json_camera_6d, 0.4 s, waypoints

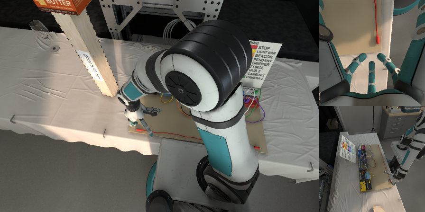R -113 73 792, 3 47 88, -94 33 -14, 101, tips 0 -118 127, 112 -37 129, 13 18 147, -20 28 146, -21 -7 147. Base. Camera 869, 0 -47 -88
{"arm": {"position": [-0.113, 0.073, 0.792], "rotation": [0.352, 0.819, -0.453, -0.935, 0.326, -0.139], "gripper": 0.101, "thumb": [0.000, -0.118, 0.127], "index": [0.112, -0.037, 0.129], "middle": [0.013, 0.018, 0.147], "ring": [-0.020, 0.028, 0.146], "little": [-0.021, -0.007, 0.147]}, "base": [0.000, 0.000, 0.000]}

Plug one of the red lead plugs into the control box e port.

{"arm": {"position": [-0.120, 0.119, 0.835], "rotation": [0.464, 0.786, -0.409, -0.886, 0.406, -0.226], "gripper": 0.101, "thumb": [0.000, -0.118, 0.127], "index": [0.112, -0.037, 0.129], "middle": [0.013, 0.018, 0.147], "ring": [-0.021, 0.028, 0.146], "little": [-0.021, -0.007, 0.146]}, "base": [0.000, 0.000, 0.000]}
